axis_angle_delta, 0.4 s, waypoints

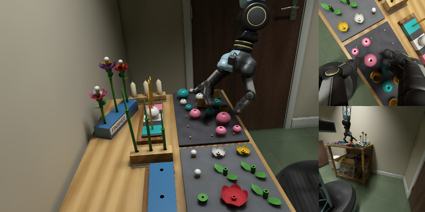R 536 193 880, 27 34 -90, 91 -41 12, 60, tips 0 -42 176, 30 40 178, 0 41 178, -30 125 157. Base. Camera 573 910 1252, 22 -86 -46, -97 -20 -10

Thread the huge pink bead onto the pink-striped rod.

position: 0.0 0.0 -0.5; rotation: 0.33 0.85 -0.41 0.1; gripper: 6.0; thumb: 0.0 0.0 0.0; index: 0.0 0.0 0.0; middle: 0.0 0.0 0.0; ring: 0.0 0.0 0.0
